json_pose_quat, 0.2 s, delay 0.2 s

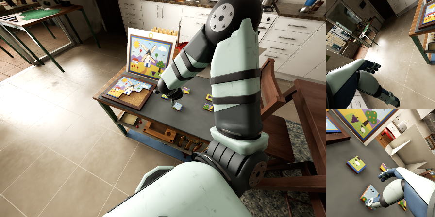R 435 -306 73, 2 0 -100, 51 -86 1, 62, tips 13 2 105, 20 77 106, 6 77 106, -8 34 56. L 453 379 261, 0 0 -100, -99 -15 0, 81, tips 13 10 103, 18 -89 104, 3 -89 105, -11 -90 102. Base. Head -30 55. Camera 115 -36 576, 49 -29 -82, -50 -87 0
{"right": {"position": [0.435, -0.306, 0.073], "rotation": [0.001, 0.964, 0.264, 0.008], "gripper": 0.062, "thumb": [0.013, 0.002, 0.105], "index": [0.020, 0.077, 0.106], "middle": [0.006, 0.077, 0.106], "ring": [-0.008, 0.034, 0.056]}, "left": {"position": [0.453, 0.379, 0.261], "rotation": [0.002, -0.759, 0.651, 0.001], "gripper": 0.081, "thumb": [0.013, 0.010, 0.103], "index": [0.018, -0.089, 0.104], "middle": [0.003, -0.089, 0.105], "ring": [-0.011, -0.090, 0.102]}, "base": [0.000, 0.000, 0.000], "head": [-0.525, 0.960]}

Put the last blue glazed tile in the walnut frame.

{"right": {"position": [0.414, -0.320, 0.070], "rotation": [0.005, 0.966, 0.260, 0.004], "gripper": 0.061, "thumb": [0.013, 0.003, 0.105], "ring": [-0.008, 0.034, 0.055]}}
